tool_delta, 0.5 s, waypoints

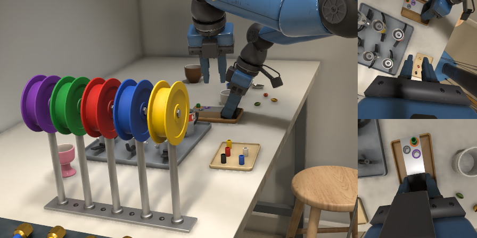R 112 455 1289, -37 92 12, 31 0 95, 43. L 62 297 1080, 6 93 35, 99 -1 -15, 26. Camera 476, -2 34 94, 100 6 0

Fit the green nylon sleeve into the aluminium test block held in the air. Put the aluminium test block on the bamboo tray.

R500500500500499500517 L500500500
